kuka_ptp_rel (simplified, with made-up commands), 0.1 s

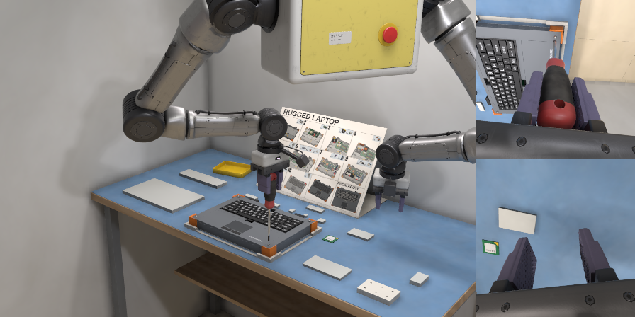R joints -34 25 -16 113 1 -69 66, 171 -281 119, 14 -11 -98, -62 -79 0, 52. L joints 36 30 -100 122 30 -87 -59, 205 76 214, 1 1 -100, -39 92 1, 31. Torso joints 655. Base. Camera -1154 623 829, 89 -30 -34, -32 -95 -1

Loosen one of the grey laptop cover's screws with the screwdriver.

L: PTP_REL {A1 3.15, A2 -0.75, A3 -3.52, A4 -0.13, A5 1.33, A6 2.31, A7 -10.41}
L: GRIP(0.0)
